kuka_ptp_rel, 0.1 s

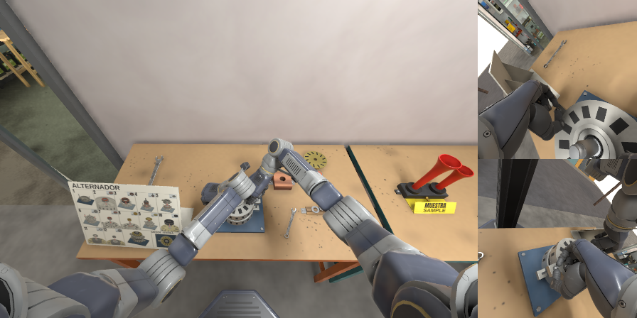R joints 11 48 -52 42 71 -93 -112, 478 -70 117, 0 0 -100, -66 75 0, 0, tips 17 36 107, 18 58 108, 6 43 74, -10 40 66, -22 39 59. L joints -17 24 -24 70 -27 -101 100, 476 92 119, 0 0 -100, -41 -91 0, 0, tips 18 -36 106, 19 -58 108, 6 -44 74, -10 -40 66, -22 -40 59. Torso joints 804. Base. Head 0 50. Camera 112 -1 811, 64 0 -77, 0 -100 0

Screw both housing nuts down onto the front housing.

R: PTP_REL {A1 -0.02, A2 0.03, A3 0.02, A4 -0.08, A5 0.02, A6 0.00, A7 -0.05}
R: GRIP(0.9)
R: SET_thumb({thumb_x -0.1, thumb_y -4.7, thumb_z 0.1})
R: SET_index({index_x -0.8, index_y 1.7, index_z 0.0})
L: PTP_REL {A1 -0.01, A2 0.05, A3 0.00, A4 -0.07, A5 0.02, A6 0.01, A7 0.01}
L: GRIP(1.1)
L: SET_thumb({thumb_x -0.1, thumb_y 3.2, thumb_z -0.4})
L: SET_index({index_x 0.2, index_y 1.2, index_z 0.0})
